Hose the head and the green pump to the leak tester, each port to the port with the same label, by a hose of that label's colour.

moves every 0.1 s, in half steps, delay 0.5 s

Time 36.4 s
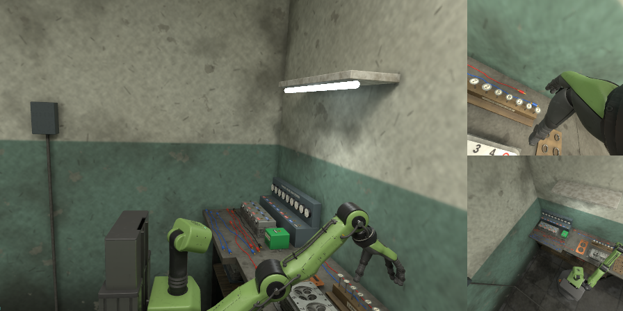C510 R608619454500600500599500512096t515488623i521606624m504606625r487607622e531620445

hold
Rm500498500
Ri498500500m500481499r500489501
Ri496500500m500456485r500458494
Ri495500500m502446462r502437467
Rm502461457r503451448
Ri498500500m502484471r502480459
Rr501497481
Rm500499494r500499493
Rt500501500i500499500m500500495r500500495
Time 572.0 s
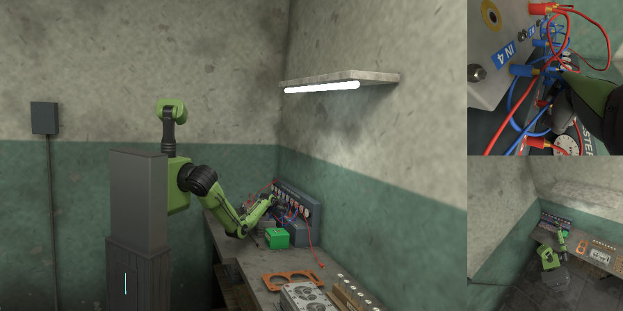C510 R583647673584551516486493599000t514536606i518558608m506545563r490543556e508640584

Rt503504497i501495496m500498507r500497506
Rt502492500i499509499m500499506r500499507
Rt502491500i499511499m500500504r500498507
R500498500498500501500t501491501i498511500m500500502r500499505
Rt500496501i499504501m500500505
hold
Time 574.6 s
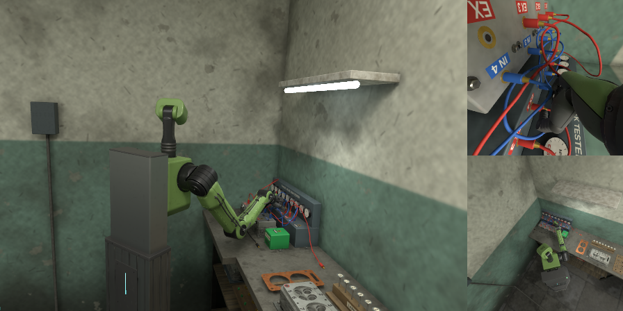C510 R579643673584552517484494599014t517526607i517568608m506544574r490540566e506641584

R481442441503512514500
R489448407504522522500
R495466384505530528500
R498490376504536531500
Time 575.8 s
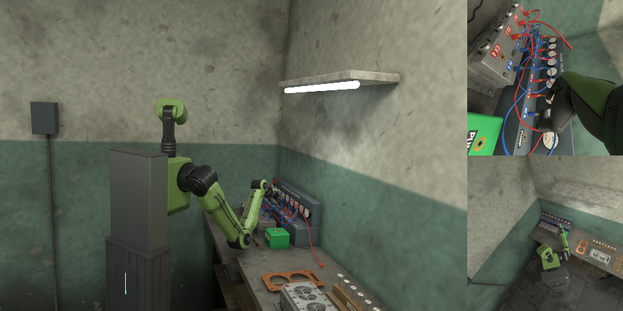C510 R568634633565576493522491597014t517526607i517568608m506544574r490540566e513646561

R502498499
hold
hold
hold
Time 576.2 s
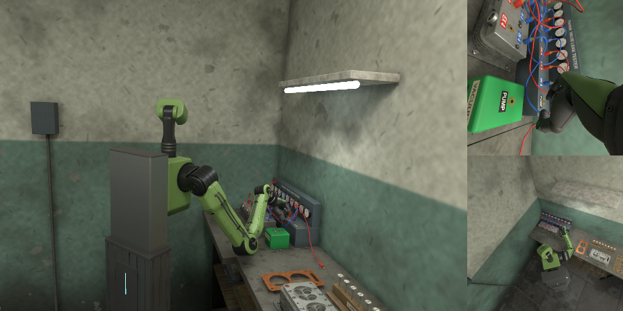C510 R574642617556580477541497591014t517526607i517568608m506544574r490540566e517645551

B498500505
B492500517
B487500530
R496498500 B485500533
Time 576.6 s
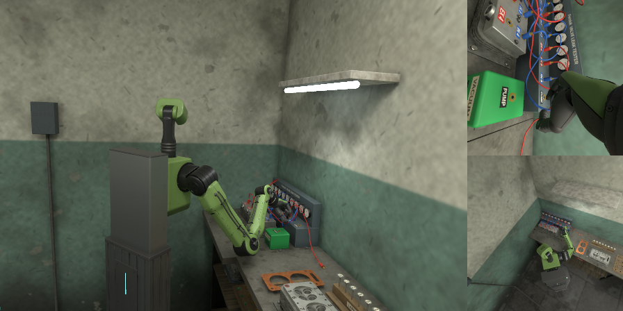C510 R574641617556580477542497591014t517526607i517568608m506544574r490540566e518645551

B490500522
R500500500
hold
R503504501498500501500
R500500500
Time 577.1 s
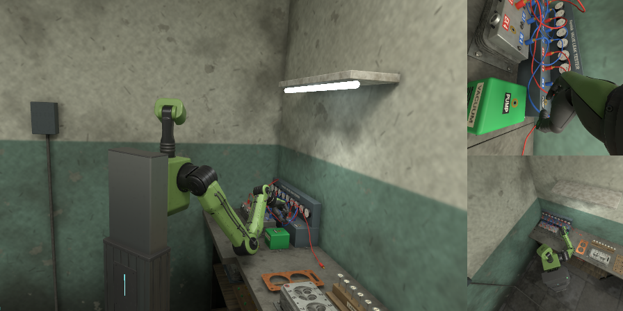C510 R568642622557580480537497593014t517526607i517568608m506544574r490540566e515645553

hold
hold
hold
hold
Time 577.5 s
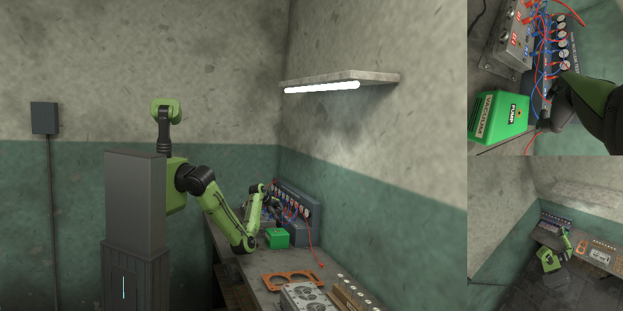C510 R566642624557580481534497594014t517526607i517568608m506544574r490540566e515645554

hold
R515500477499512503500
R531502453500526504500
R552504426500542506500
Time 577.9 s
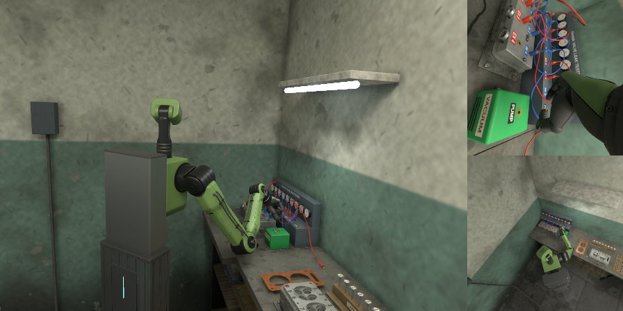C510 R566641624557580481535498594014t517526607i517568608m506544574r490540566e515645554

R563506410500552506500
R573516407502558506500
R578532415504558505500
R583544422505556507500
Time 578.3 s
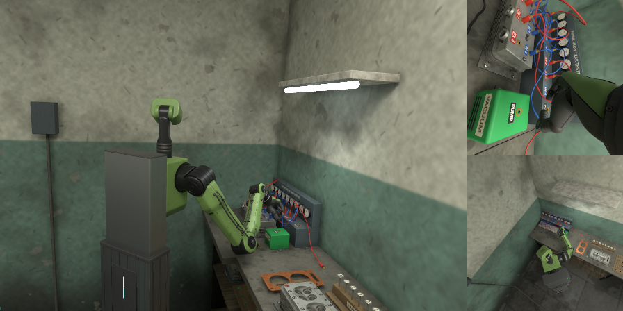C510 R567641621555580477540499592014t517526607i517568608m506544574r490540566e518643551

R586550423503556507500
R585548415503556503500
R581544410506556500500
R572546409507552497500
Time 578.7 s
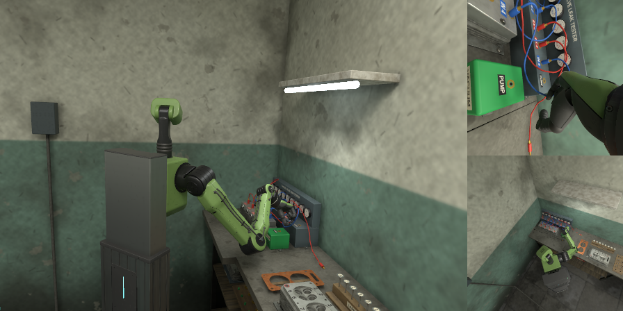C510 R580644603540583461570500572014t517526607i517568608m506544574r490540566e526636541

R559552416507546495500
R537554442506528498500
R518546469504512499500
R504528490
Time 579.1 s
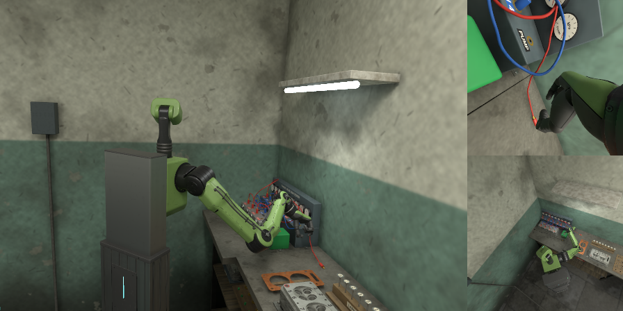C510 R596654586519586452592501539014t517526607i517568608m506544574r490540566e532630536

R499512496500500500500
R498502501500500500500
hold
hold
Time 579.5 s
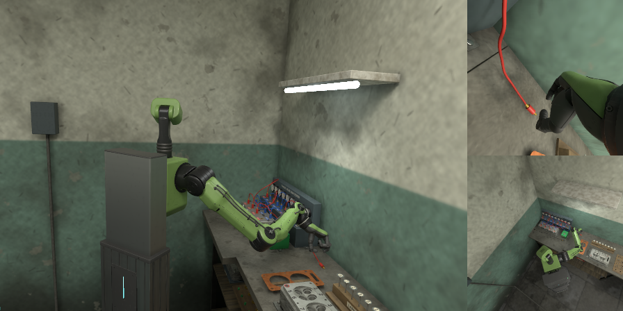C510 R606665572507588452599499513014t517526607i517568608m506544574r490540566e533629534

R500512500500498500500
R499528498502496499500
R499540496503496501500
R499540496
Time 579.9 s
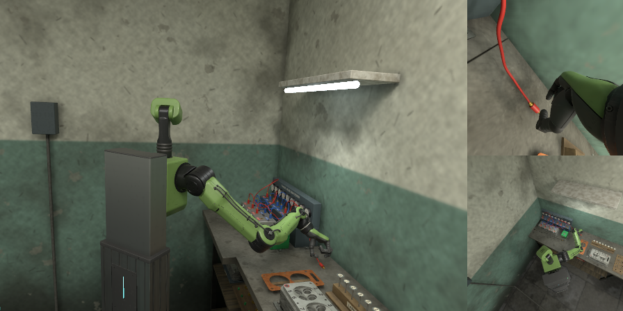C510 R607668571507588453599499512014t517526607i517568608m506544574r490540566e532629533

R500530500503498501500
R500518500
R501508502
R498504501
hold
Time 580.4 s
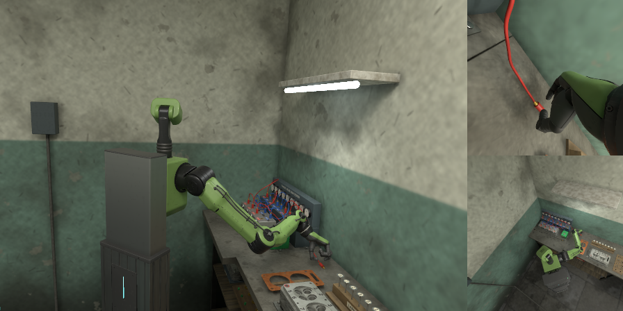C510 R606673571507588454599499514014t517526607i517568608m506544574r490540566e531631532

hold
R500500500
hold
hold
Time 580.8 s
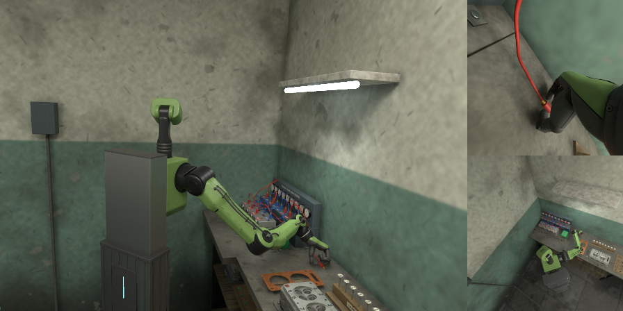C510 R607677571507589455599499515014t517526607i517568608m506544574r490540566e530631533

hold
R500498500t500503500i500496500
Rt500504500i501495500
Rt500504500i501495500
Ri501495500
Rt500502500i500495500
Rt500502500i500495500
Rt500503500i500495500
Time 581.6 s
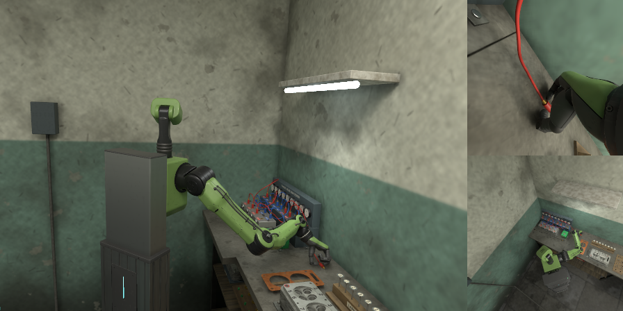C510 R607677571507589455599499515012t517528607i517566608m506544574r490540566e530631532

Rt500503500i500499500
Rt501508495i502491494m500500499r500500499
Rt502517489i504483487m500500497r500500497
Rt504523483i506476481
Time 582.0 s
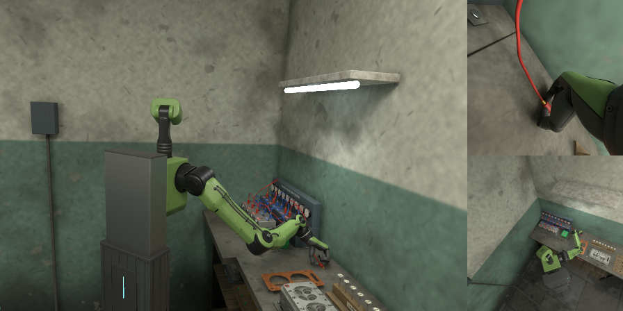C510 R607677571508589455599499515005t517532607i518560608m506544574r490540566e530631532

Rt503523485i505477483m500500497r500500497
Rt503523485i506476482m500500497r500500497
Rm500500497r500500497
Rm500500497r500500497
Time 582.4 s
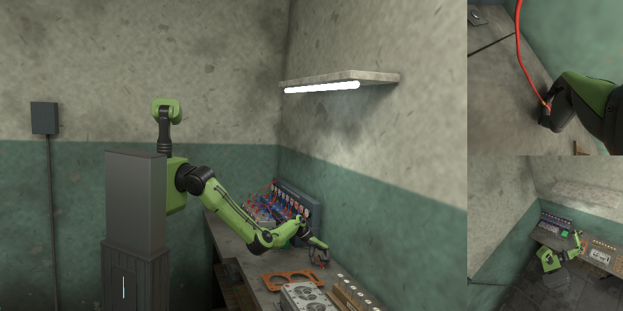C510 R607677571508589455599499515002t518534606i518558608m506544573r490540565e530631532

hold
Rm500500497r500501497
hold
R500494500i506476481m500500497
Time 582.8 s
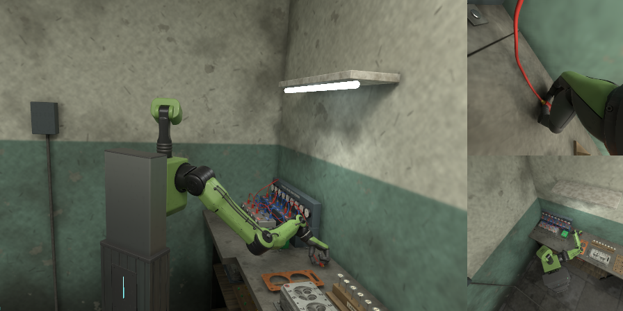C510 R607677571508589455599499515000t518535605i518557608m506544569r490540561e530631532

R500484500m500501498r500501499
R501464502499502496500
R500442506502506493500
R499414509509510484500m500501499r500501499
R495390515518514474500
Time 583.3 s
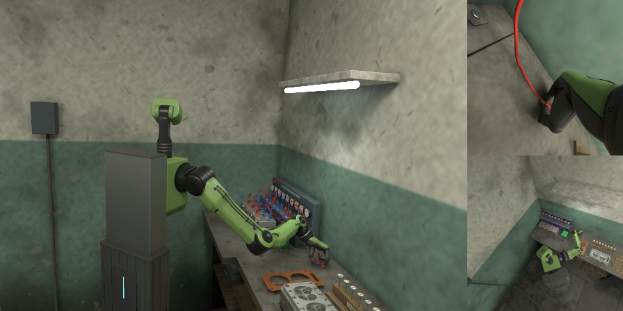C510 R607677571508589455599499515000t518535606i518557608m506544565r490541557e530631532

R487384522528516467500
R479390528536516466500
R472408533539512467500
R469424536540506471500
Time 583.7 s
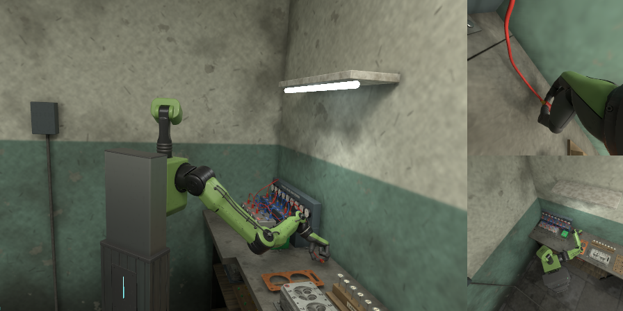C510 R607668572509589455599495512001t519536606i518557608m506545563r490542556e532629531

R466440539540502476500
R464448540539500480500
R461456543541498484500
R458462547542494488500
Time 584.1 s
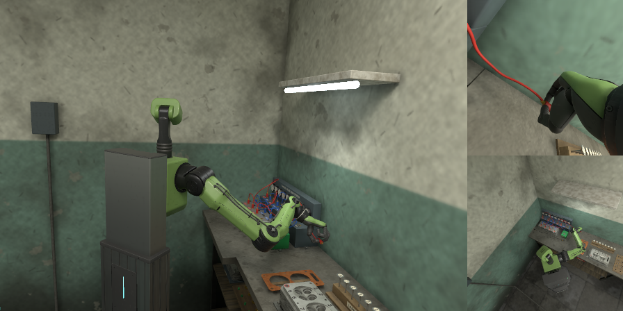C510 R604646577527592472596472498001t519536606i518557608m506545562r490543556e536622524

R455466550541490490500
R453470551542488492500
R450474552542486496500
R444478554540484499500
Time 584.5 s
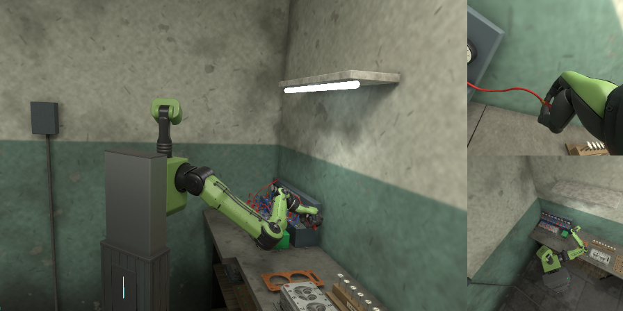C510 R598633586542591498590458487001t519536606i518557608m506545562r490543556e537618519

R438480557544480502500t502522486i506476480
R434480561545478506500
R425478566549474509500
R417478574551472514500
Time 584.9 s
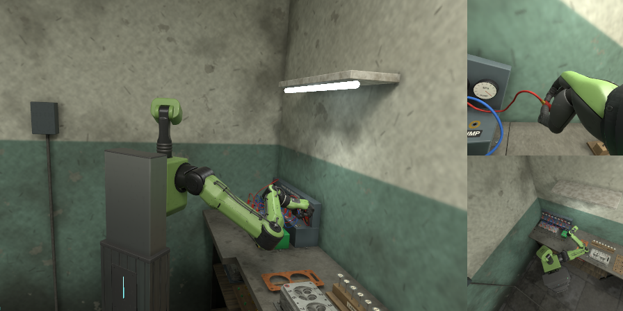C510 R589626597547584528588457480001t519536606i518557608m506545562r490543556e536618517

R413480580550472519500
R417484584549472520500
R431498592538478519500
R445514601525482520500
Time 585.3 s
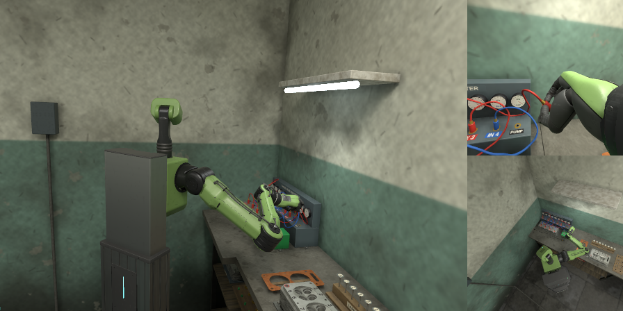C510 R576621610539571558592465480001t519536606i518557608m506545562r490543556e534621516

R454528611511484517500
R459540613500484515500
R464552609494484511500
R470566602493484509500
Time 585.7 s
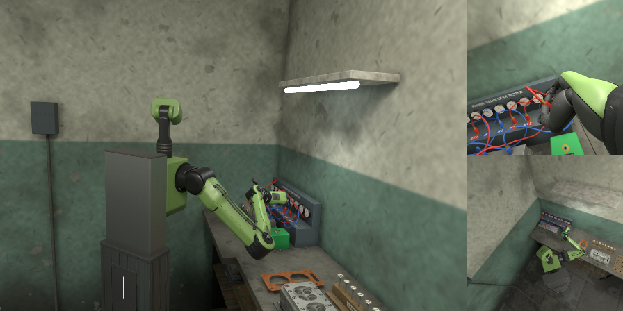C510 R559616627518550585598482490001t519535606i518557608m506545562r490543556e523637527

R479586583496486506500
R490602562497490503500
R499596535497494503500
R501572514
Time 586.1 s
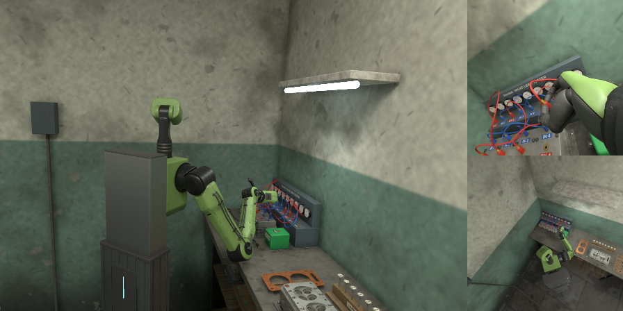C510 R549622650503546589600495500001t519536606i518557608m506545562r490543556e505651554

R501542502
R501520497500500500500
hold
hold
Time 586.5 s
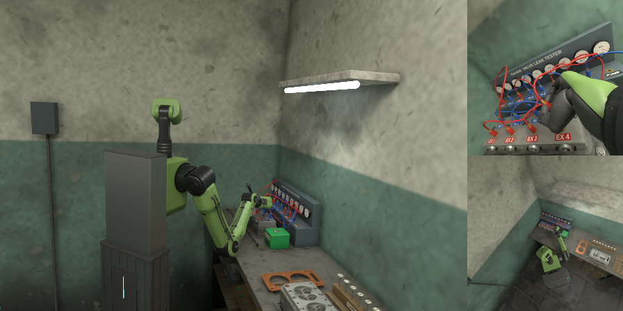C510 R545640666492548587600499509001t519535606i518557608m506545562r490543556e495653562

hold
R499504496509500501500
R500508494518502502500
R501512491522502502500t501522486i506475479
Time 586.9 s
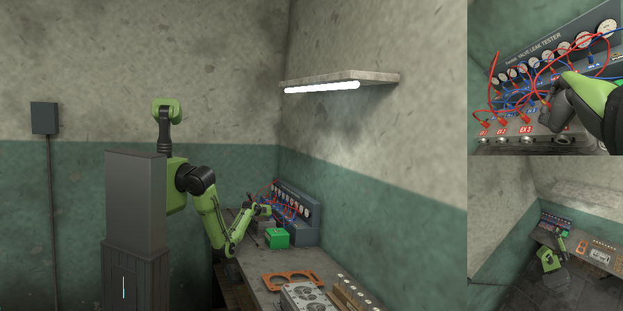C510 R545648666491548587600500510001t519535606i518557608m506545562r490543556e493654561

R503508492522500502500
R500506496515500500500
hold
hold
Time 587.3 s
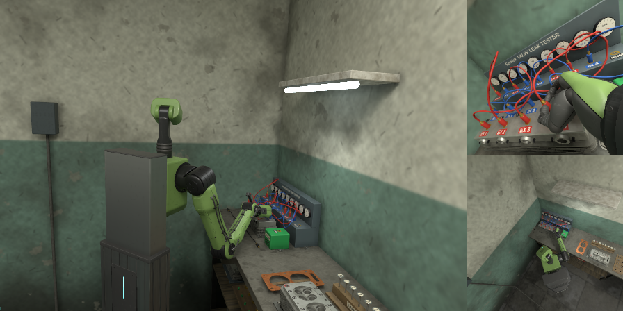C510 R545649666491543590600500509001t519535606i518557608m506545562r490543556e493655558

hold
hold
hold
R500500500
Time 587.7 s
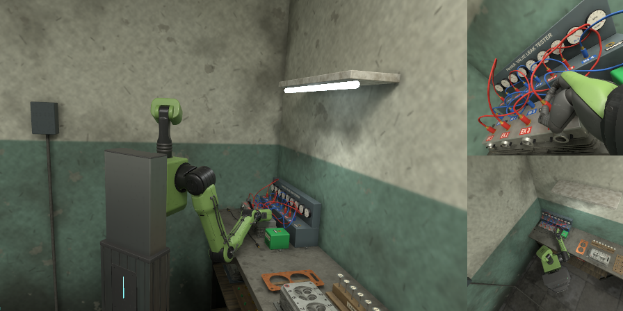C510 R545649665492533594600500509001t518536606i519557608m506545562r490543556e492656555

hold
hold
R498498501
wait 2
R498502501
R498504501
hold
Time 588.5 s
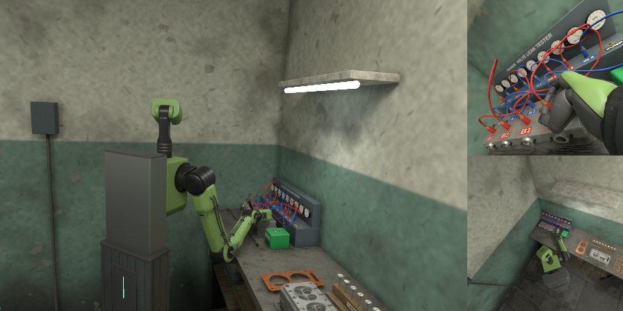C510 R546649665492533594600500509001t518536606i519557608m506545562r490543556e492655555

R500504500
R499504498
R499504498t502521487i506475478
hold
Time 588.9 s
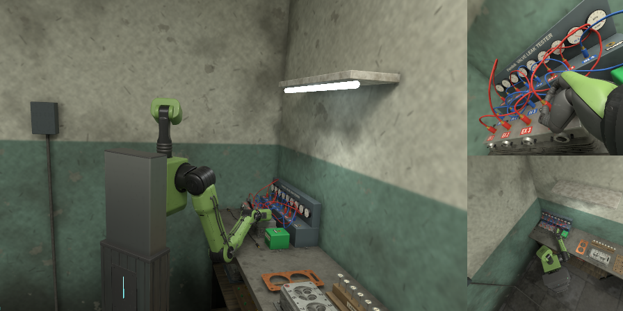C510 R545650665491533594600500509001t518536606i519557608m506545562r490543556e492656555

hold
hold
hold
R499502498496500501500
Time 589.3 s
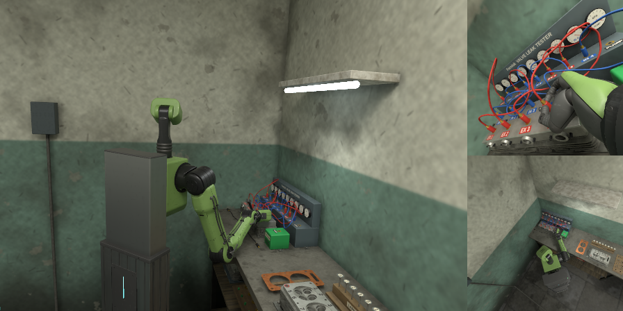C510 R545650665491533594600500509001t518535606i519557608m506545562r490543556e492656554

R501502497494502502500
R500502496493502503500
R500504494491502504500
R500506494488502503500
R500506496484502504500
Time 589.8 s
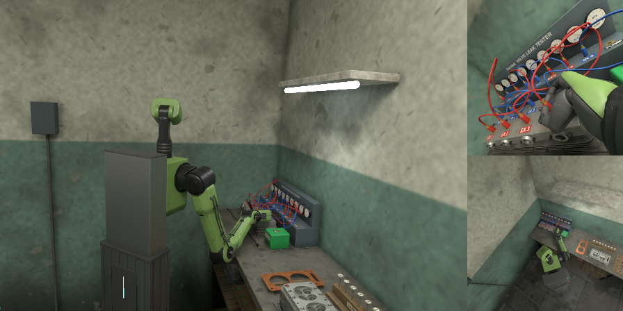C510 R545650665491533594600500509001t518535606i519557608m506545562r490543556e492656555

R500508496482500503500
R499510496484500502500
R500512494488500503500
R501514491
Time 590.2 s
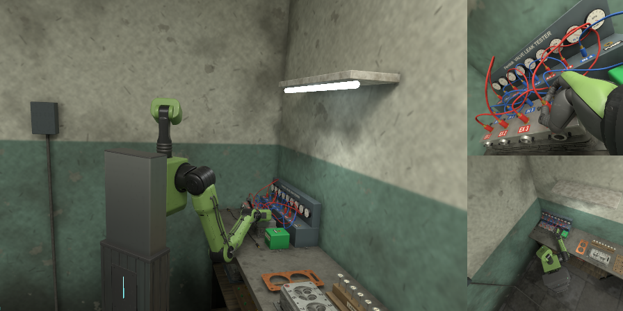C510 R545650664492538592600503508001t517535606i519557608m506545562r490543556e492655555

R500514494
R499514496
hold
hold
